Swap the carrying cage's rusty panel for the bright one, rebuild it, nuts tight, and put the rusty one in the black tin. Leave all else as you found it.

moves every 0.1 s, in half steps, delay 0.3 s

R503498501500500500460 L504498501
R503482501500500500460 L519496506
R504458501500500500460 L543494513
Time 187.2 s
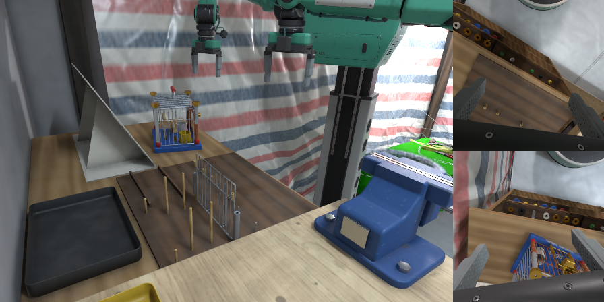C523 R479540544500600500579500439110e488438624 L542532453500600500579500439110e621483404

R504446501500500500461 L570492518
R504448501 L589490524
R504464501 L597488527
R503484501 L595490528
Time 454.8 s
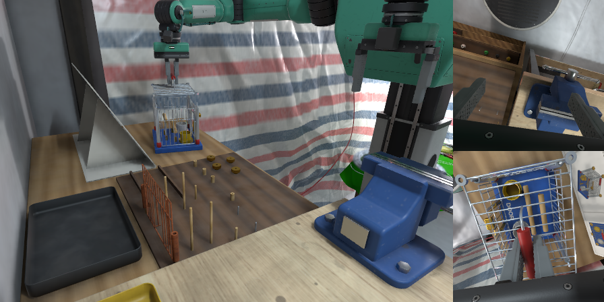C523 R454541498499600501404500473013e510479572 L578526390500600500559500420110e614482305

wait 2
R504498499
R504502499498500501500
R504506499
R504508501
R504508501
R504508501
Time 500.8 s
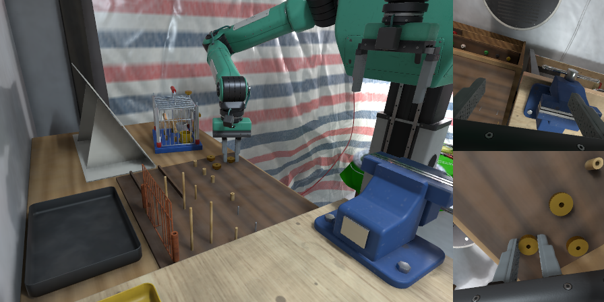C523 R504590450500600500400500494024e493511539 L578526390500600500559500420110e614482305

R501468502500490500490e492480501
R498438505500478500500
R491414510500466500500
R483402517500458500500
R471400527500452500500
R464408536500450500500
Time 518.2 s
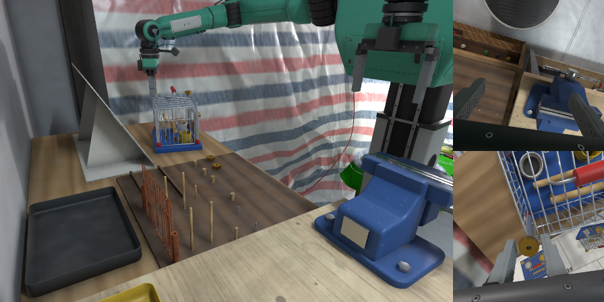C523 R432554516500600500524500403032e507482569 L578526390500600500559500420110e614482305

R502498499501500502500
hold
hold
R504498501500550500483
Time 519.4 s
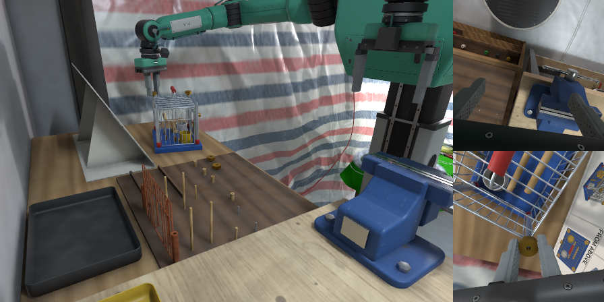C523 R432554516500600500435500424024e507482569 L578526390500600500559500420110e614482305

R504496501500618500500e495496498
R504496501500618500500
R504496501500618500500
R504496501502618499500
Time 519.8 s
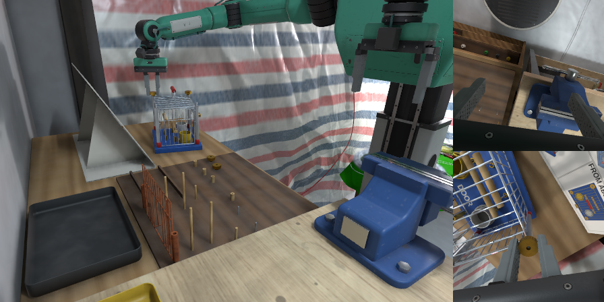C523 R432554516500600500400500503024e507482569 L578526390500600500559500420110e614482305

R504496501502620499500
R504496499500618500500
R504496499501618502500
R504496499501618502500
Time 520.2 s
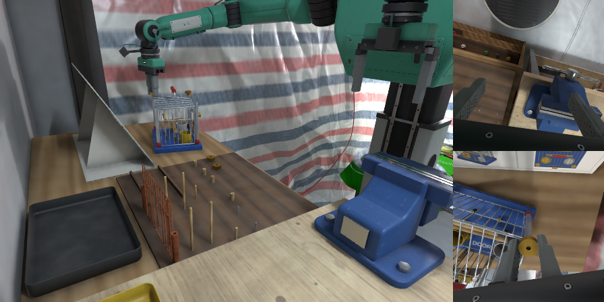C523 R432554516500600500440500580024e507482569 L578526390500600500559500420110e614482305

R504496499500618500500
R504496499500618500500
R504496499500618500500
R504496499500618500500
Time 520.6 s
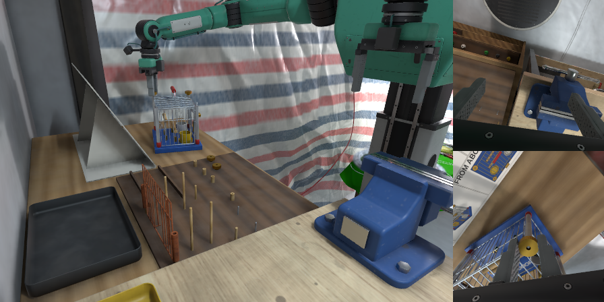C523 R432554516500600500525500597024e507482569 L578526390500600500559500420110e614482304

R504496499500616500500
R504496499500618500500
R504496499500618500500e495496498
R504496499500618500500
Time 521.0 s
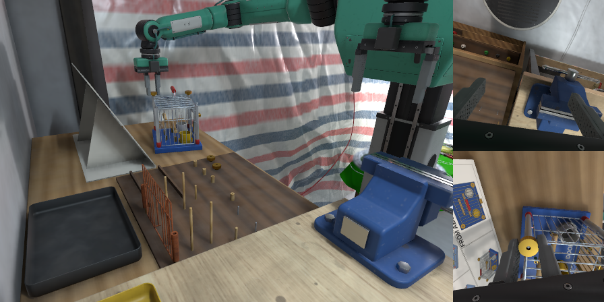C523 R432555516500600500591500540024e507482569 L578526390500600500559500420110e614482304

R504496499500610500500
R504496499500568500500
R504496499500522500500
hold
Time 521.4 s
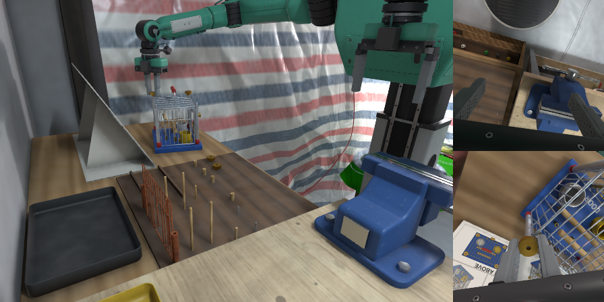C523 R432555516500600500589500454024e507481569 L578526390500600500559500420110e614482304

hold
R504496499500450500510
R504496499500400500508
R502498499500382500500
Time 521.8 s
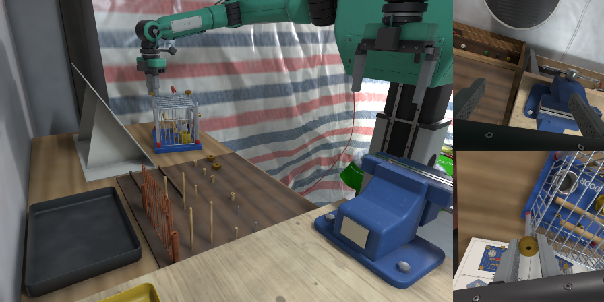C523 R432555516500600500578500438024e507482569 L578526390500600500559500420110e614482304

R503498501500382500500
R503498501500380500500
R503496501500380500500
R502496499500382500500
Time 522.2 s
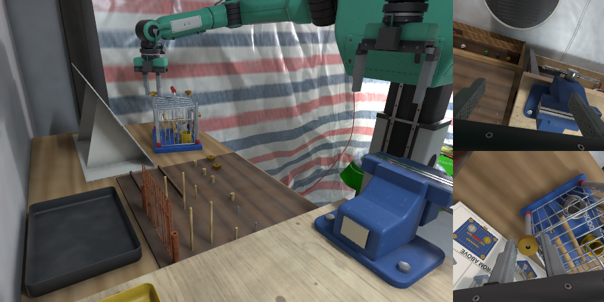C523 R432555516500600500600500502032e507482569 L578526390500600500559500420110e614482304

R504498499500382500500
R504498499500384500500
R502496499500382500500
R503496501498382501500
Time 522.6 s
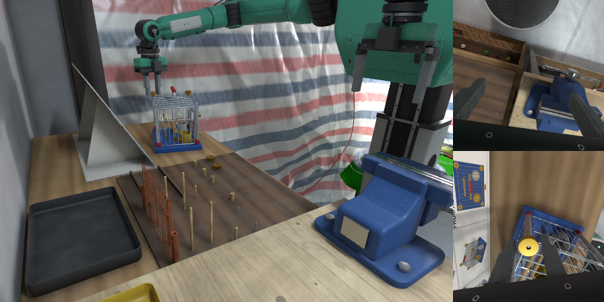C523 R432554516501600500560499580032e507482569 L578526390500600500559500420110e614482305

R504498501498380501500
R504498499500382500500
R502496499500382500500e495496498
R502496499500382500500
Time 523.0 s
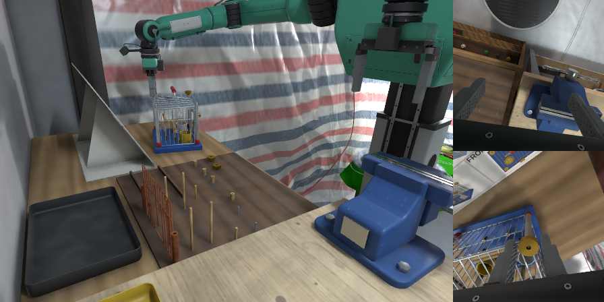C523 R432554516501600500474500597032e507482569 L578526390500600500559500420110e614482305

R502496499498384501500
R504500501500382500500
R503498501500382500500
R504496499500380500500
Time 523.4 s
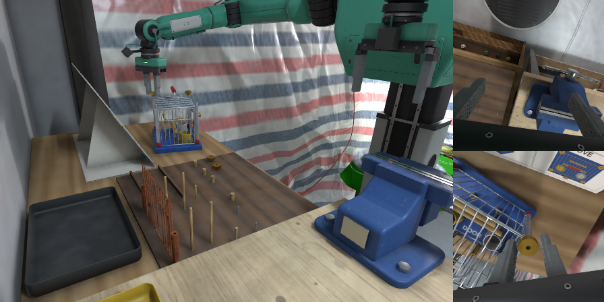C523 R432554516500600501409500541032e507482569 L578526390500600500559500420110e614482305

R504496499500382500500
R502496499500382500500
R503498501500382500500
R504498501500382500500
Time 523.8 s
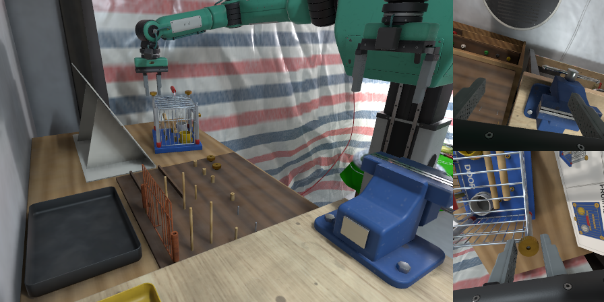C523 R432554516500600501411500454032e507482569 L578526390500600500559500420110e614482304

R504496499500380500500
R502496499500382500500
R502498499500390500500
R502498499500430500500
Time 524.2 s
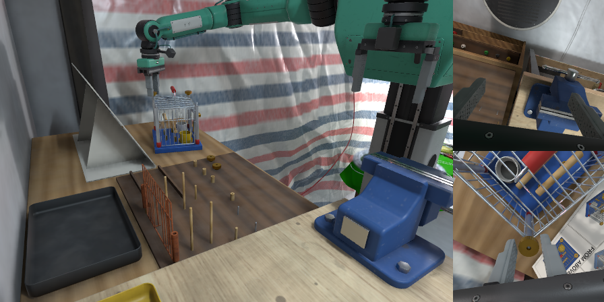C523 R432555516500600500481500402032e507482569 L578526390500600500559500420110e614482304

R504498499500476500500
hold
hold
R503496501500550500484
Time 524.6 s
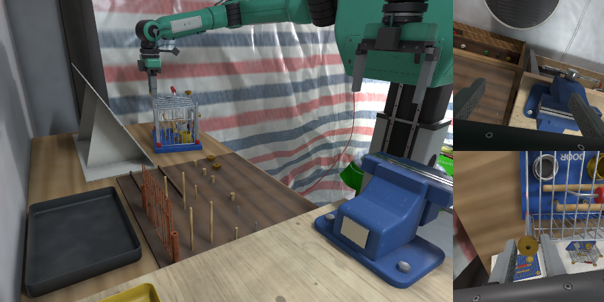C523 R432554516500600500543500410032e507482569 L578526390500600500559500420110e614482305

R503496501500600500500
R502498499500618500500
R502498499500618500500e492494496
R502498499500620500500
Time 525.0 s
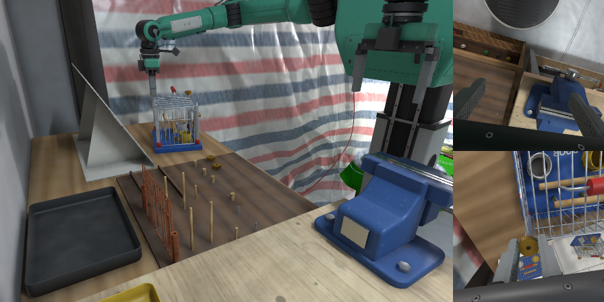C523 R432555516500600500519500402024e507482569 L578526390500600500559500420110e614482305

R502498499500618500500
R504498501500618500500
R504498501502616499500
R504498501502620499500
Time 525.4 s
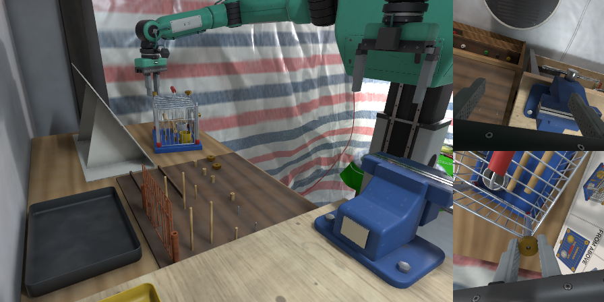C523 R432555516500600500435500424024e507481569 L578526390500600500559500420110e614482304

R504498499500620500500
R504498499500616500500
R504498499500618500500
R504498501500618500500
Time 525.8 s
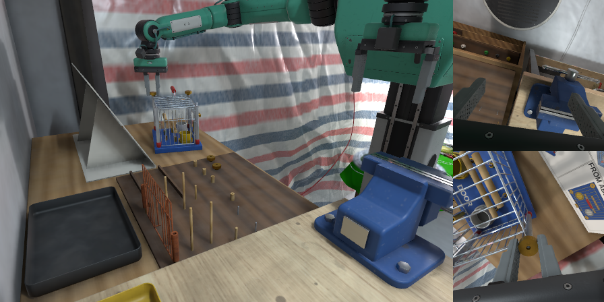C523 R432555516500600500400500503024e507481569 L578526390500600500559500420110e614482305

R504498501500620500500
R504498501500620500500
R504498499500618500500
R504498499500620500500
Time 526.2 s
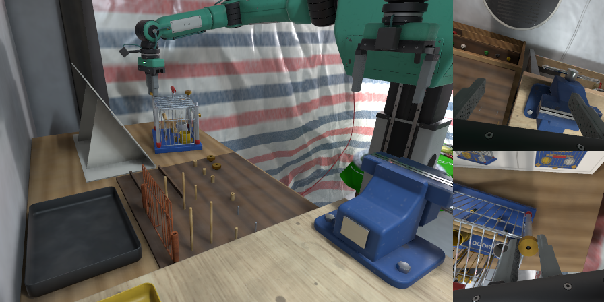C523 R432555516500600500440500580024e507482569 L578526390500600500559500420110e614482305

R504498499502616499500
R504498499502618499500
R504498499500618500500
R504498501500618500500
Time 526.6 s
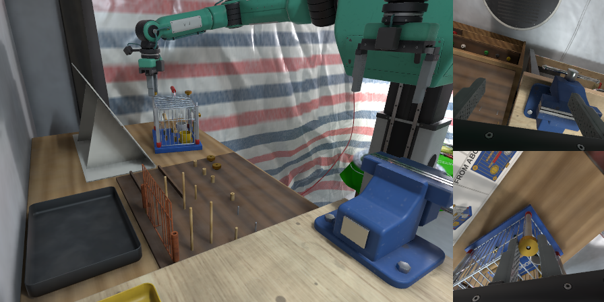C523 R432555516500600500526500597024e507482569 L578526390500600500559500420110e614482305

R504498501500616500500
R504498499502618499500
R504498499502620499500e494498496
R504498499500620500500
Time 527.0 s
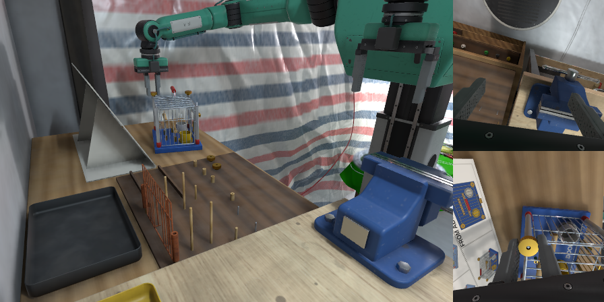C523 R432555516500600500591500541024e507482569 L578526390500600500559500420110e614482305

R504496499500610500500
R504496499500568500500
hold
R504496499500504500500
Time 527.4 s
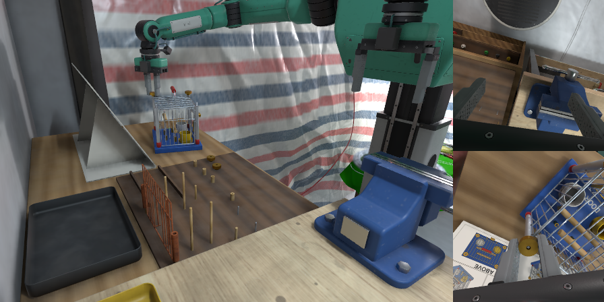C523 R432555516500600501589500455024e507482569 L578526390500600500559500420110e614482305

hold
R504496499500492500510
R504496499500452500508
R503498501500410500500
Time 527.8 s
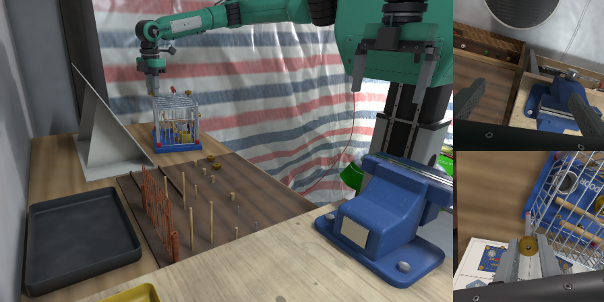C523 R432555516500600500578500438024e507482569 L578526390500600500559500420110e614482304

R503498501500390500500
R502496499500384500500
R502496499500384500500
R502498499500384500500
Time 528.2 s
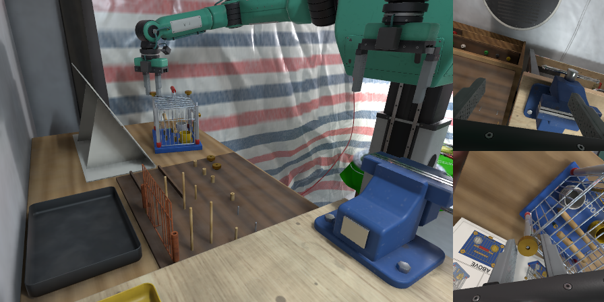C523 R432555516501600501598500479032e507482569 L578526390500600500559500420110e614482304

R504498501500386500500
R504498501498384501500
R502496499498384501500
R502496499500386500500
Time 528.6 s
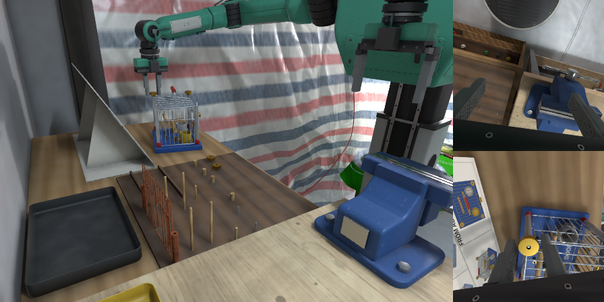C523 R432555516501600501579499562032e507482569 L578526390500600500559500420110e614482305

R502498499500384500500
R502498499500384500500
R504496501500384500500e495496498
R504496501500386500500
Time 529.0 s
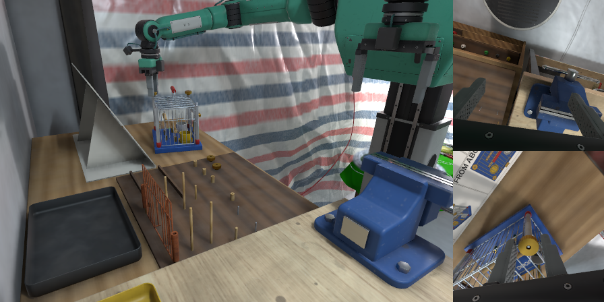C523 R432555516500600501503499600032e507482569 L578526390500600500559500420110e614482305

R502496499498388501500
R504498499498386501500
R503498501500386500500
R503498501500394500500
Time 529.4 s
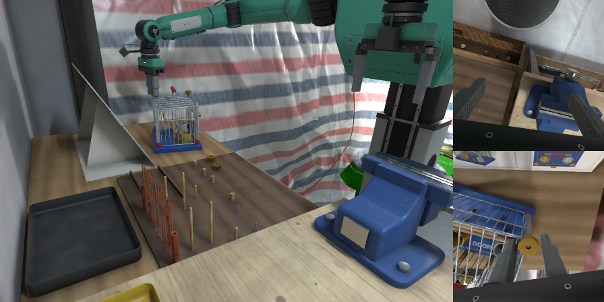C523 R432555516500600501425500566032e507482569 L578526390500600500559500420110e614482305

R504498499500432500500
R504496499500476500500
hold
hold
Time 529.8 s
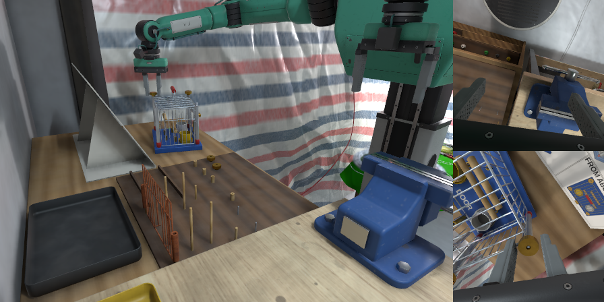C523 R432555516500600500400500493032e507482569 L578526390500600500559500420110e614482305

R502498499500548500484
R502498499500598500500
R504498499500614500500
R504498499501610502500
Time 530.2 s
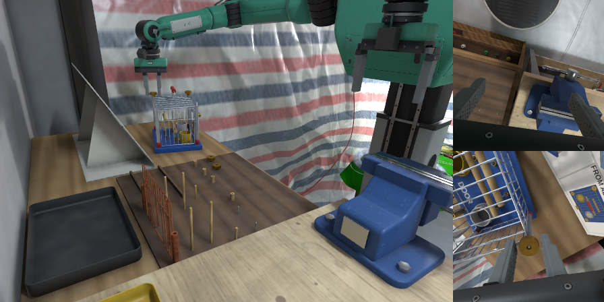C523 R432555516500600500400500493028e507482569 L578526390500600500559500420110e614482305

R502498499500500500500
R504496501500454500490
hold
R502496499500498500500
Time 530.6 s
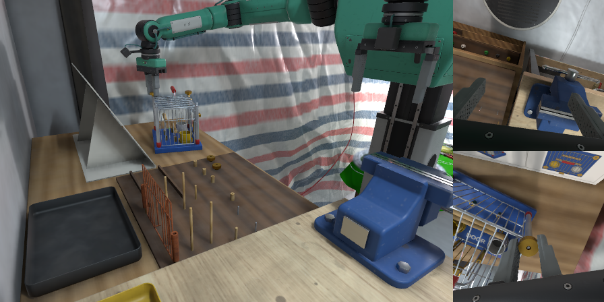C523 R432555516500600500421500561024e507482569 L578526390500600500559500420110e614482305

hold
R502496499500498500511
hold
hold
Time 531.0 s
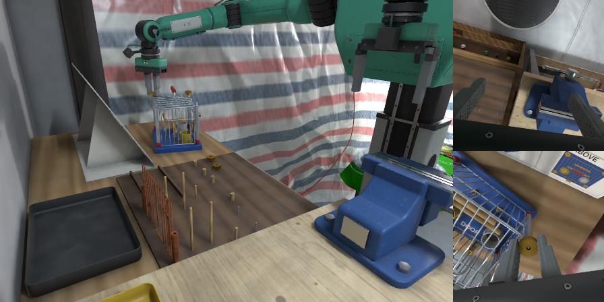C523 R432555516500600500410500544023e507482569 L578526390500600500559500420110e614482305

R504498501
hold
hold
R504492499
